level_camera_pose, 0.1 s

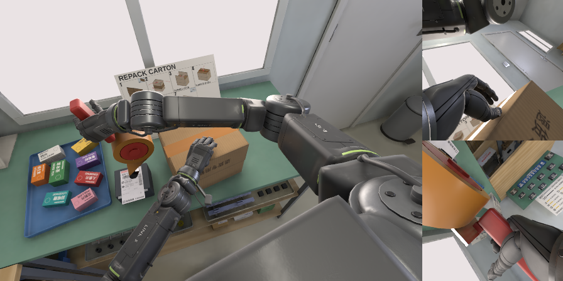R -301 375 346, -69 19 70, -60 37 -70, 9, tips -9 3 102, 14 24 72, 4 24 68, -8 19 64, -16 25 67. L 4 539 368, 34 60 73, -26 80 -53, 13, tips 12 -28 105, 18 -53 106, 4 -53 105, -10 -54 102, -24 -54 92. Base. Head -26 53. Camera 1572, 0 80 60, 100 0 0
R425594336431519570440537430009t500500500i500500500m500500500r500500500l500500500 L501635342534560573474580447013t500500500i500500500m500500500r500500500l500500500 B500500500 E500500

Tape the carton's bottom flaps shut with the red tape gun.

R420594334432521570442542431006t498504500i499499499m500499496r499499494l505500496 L501636342534560573473580446035t500522501i500499500m500499500l499499500
